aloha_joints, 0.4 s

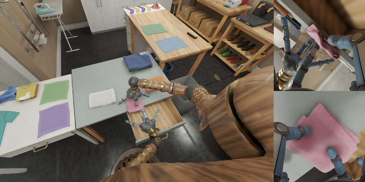R joints 51 49 -105 92 47 -80 -127, 598 -180 827, 1 1 -100, -100 5 -1, 59, tips 0 -40 179, 144 0 160, 1 39 178, -146 0 157. L joints 34 -8 -102 75 -81 -67 96, 440 -201 833, 93 1 -36, -36 0 -93, 60, tips 0 40 179, 145 0 159, 0 -40 179, -146 0 157. Torso joints 532. Base. Head -20 56. Camera 99 -26 1765, 53 -19 -83, -34 -94 0
[0.596, -0.138, -1.779, 1.311, -1.408, -1.171, 1.670, 0.31, 0.000, 0.040, 0.179, 0.145, 0.000, 0.159, 0.000, -0.040, 0.179, -0.146, 0.000, 0.157, 0.897, 0.849, -1.834, 1.614, 0.826, -1.393, -2.208, 0.30, 0.000, -0.040, 0.179, 0.144, 0.000, 0.160, 0.001, 0.039, 0.178, -0.146, 0.000, 0.157, 0.532, 0.000, 0.000, 0.000, -0.348, 0.977]

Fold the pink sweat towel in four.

[0.807, -0.258, -1.840, 1.188, -1.587, -1.064, 1.728, 0.31, 0.000, 0.039, 0.179, 0.146, 0.000, 0.158, 0.000, -0.039, 0.179, -0.146, 0.000, 0.158, 0.923, 0.862, -1.854, 1.598, 0.838, -1.372, -2.268, 0.37, 0.000, -0.045, 0.181, 0.147, 0.000, 0.157, 0.005, 0.047, 0.181, -0.146, 0.000, 0.157, 0.532, 0.000, 0.000, 0.001, -0.346, 0.977]
